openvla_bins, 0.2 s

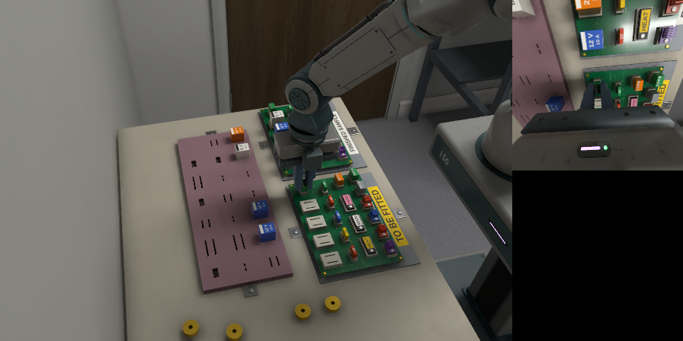R 92 24 963, 1 71 71, 98 -16 15, 11. Base. Camera 730, 0 -70 -71

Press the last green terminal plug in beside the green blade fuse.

128 128 128 128 128 128 0 128 128 128
